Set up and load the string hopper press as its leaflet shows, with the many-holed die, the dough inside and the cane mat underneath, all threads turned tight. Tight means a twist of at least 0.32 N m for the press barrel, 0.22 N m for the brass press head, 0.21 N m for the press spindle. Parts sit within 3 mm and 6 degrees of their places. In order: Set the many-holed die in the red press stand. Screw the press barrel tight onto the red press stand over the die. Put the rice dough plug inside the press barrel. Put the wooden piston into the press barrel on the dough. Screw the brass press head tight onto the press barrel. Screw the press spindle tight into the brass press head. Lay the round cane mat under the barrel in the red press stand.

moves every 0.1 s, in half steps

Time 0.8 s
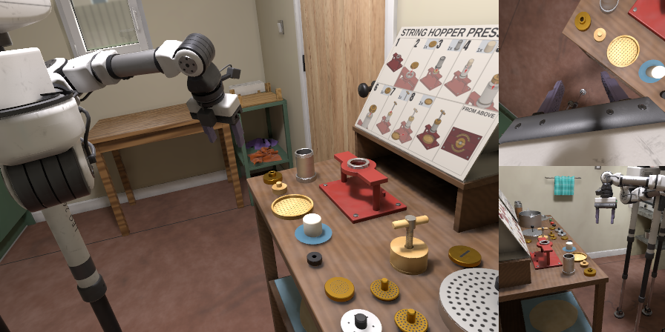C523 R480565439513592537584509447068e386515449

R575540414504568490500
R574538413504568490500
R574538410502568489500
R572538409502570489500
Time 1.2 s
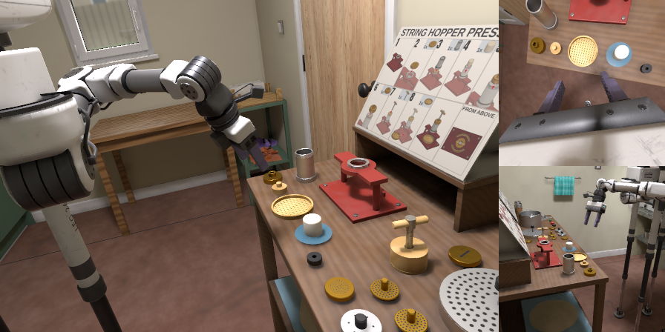C523 R495573421535589527549507413068e396522454

R572538409500570489500
R572538406500568489500
R572538406497568489500
R571538404497568489500
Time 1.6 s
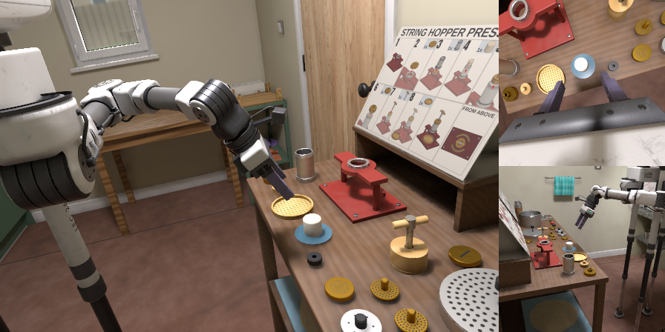C523 R509581401550586505502504400068e409531457

R569538406494568489500
R566538406494568489500
R565538405493568490500
R562536407491566492500
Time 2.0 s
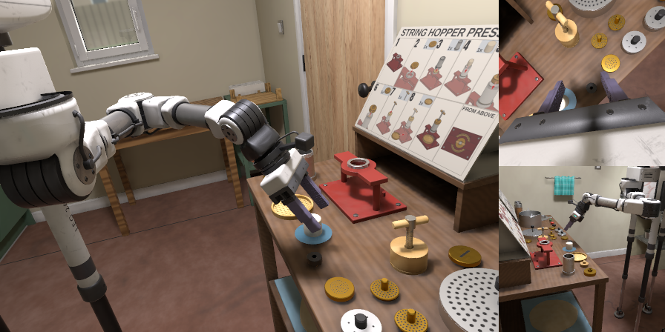C523 R523589381551582476455502411068e424541457

R557534416493562493500
R546528431494550495500
R534520447493538496500
R520512467494524497500
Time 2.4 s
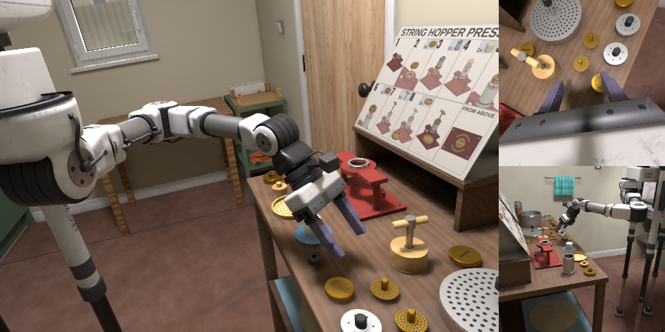C523 R531594367543579456428500430068e438547455

R509504487
hold
hold
hold
B495499500
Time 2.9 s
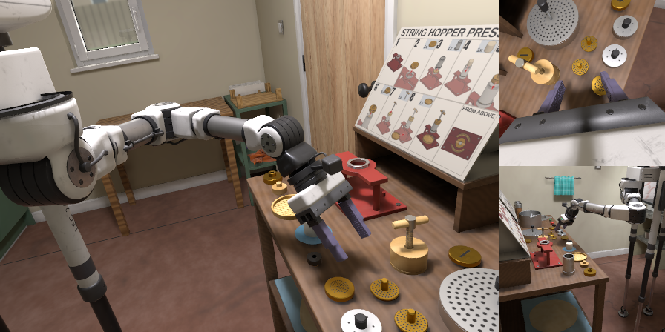C523 R532595367542579455427500432068e440548454

B484498500
B473496500
B470495500
B480497500
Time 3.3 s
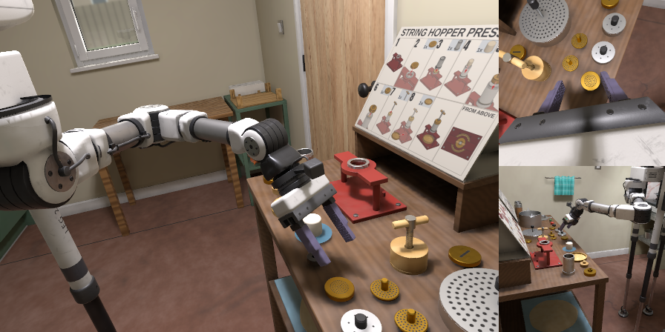C523 R522594365542579455427500432068e431548453

hold
hold
hold
hold
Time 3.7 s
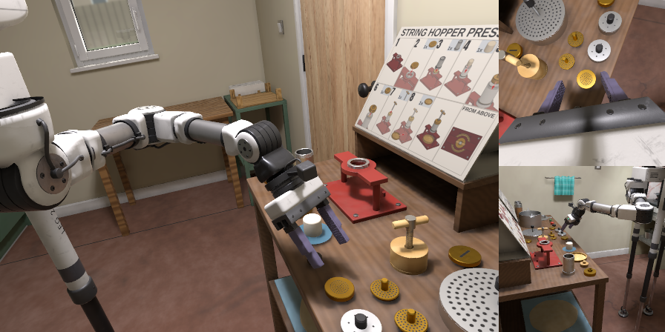C523 R521595365542579455427500432068e429548452

hold
hold
hold
hold
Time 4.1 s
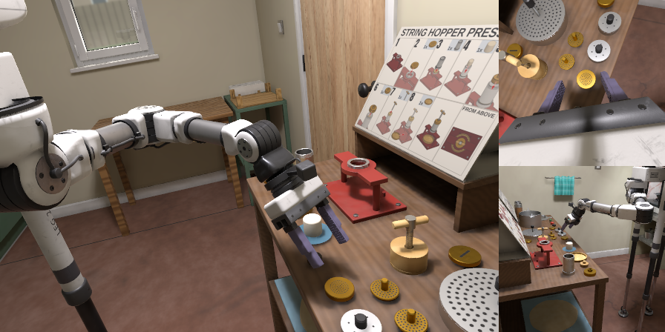C523 R521595365542579455427500432068e429548452

R500502500
R501516496
R504532493
R505546489
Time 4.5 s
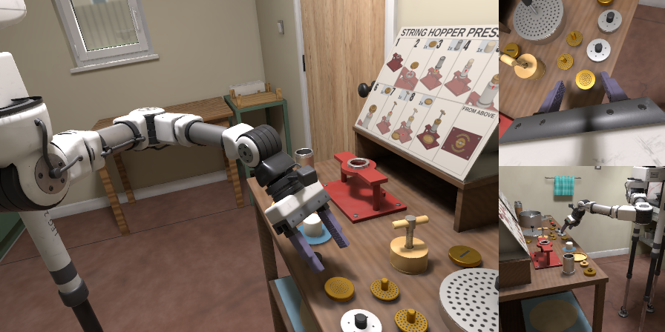C523 R521598364542579455427500432068e430550452

R508552486
R508550486
R508538488
R507520493
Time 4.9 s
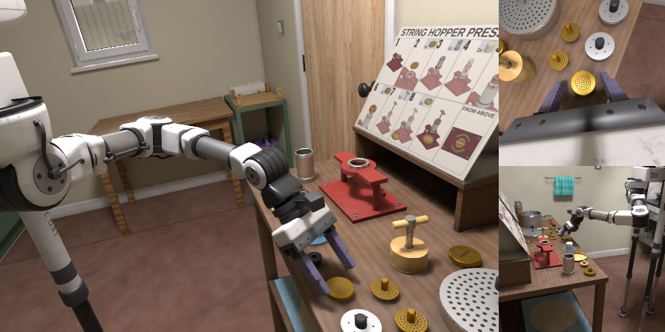C523 R523608361542579455427500432068e432556450

R503508497
hold
hold
R500508500
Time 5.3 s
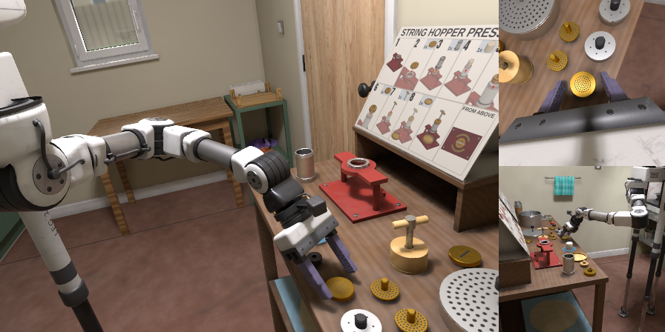C523 R523609360542579455427500432068e433556450

R501514501501500499460
R501512501500500500460
R500504500500500500460
R499500499500500500460
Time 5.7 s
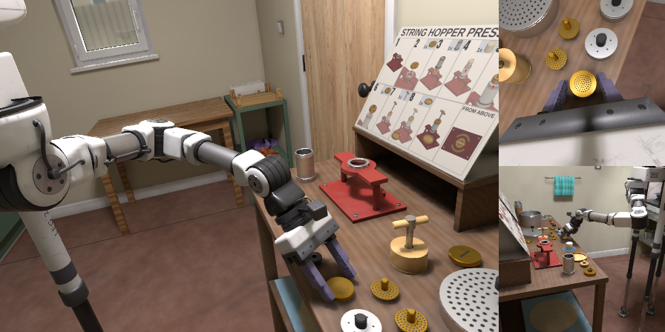C523 R524611361542579455427500432051e433557450

R499500499500500500460
R500500500500500500490
R500500500500500500490
R500500500500500500490
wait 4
R502474504
R503448514500494500500
